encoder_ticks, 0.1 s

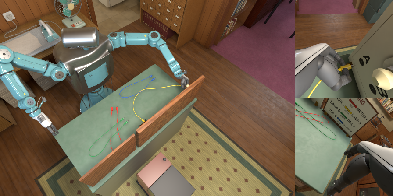R joints 35 147 -61 136 -14 8 128, 319 -469 154, 0 0 -100, 100 0 0, 96, tips 15 -12 123, 21 106 124, 4 106 125. L joints 107 56 -105 73 -111 54 -41, 702 449 106, 65 -38 -66, -1 -87 49, 1, tips 18 -34 106, 18 -56 109, 6 -45 62. Torso joints 203. Base. Camera 1040 -358 1294, -35 38 -86, 69 73 4
2448,3715,1353,3598,1884,2136,3504,96,15,-12,123,21,106,124,4,106,125,3260,2687,858,2877,791,2661,1580,1,18,-34,106,18,-56,109,6,-45,62,203,0,0,2048

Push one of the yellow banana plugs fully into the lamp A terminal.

2448,3715,1353,3598,1884,2136,3504,96,15,-12,123,21,106,124,4,106,125,3260,2687,858,2877,789,2661,1581,0,19,-38,104,19,-50,105,6,-45,62,203,0,0,2048
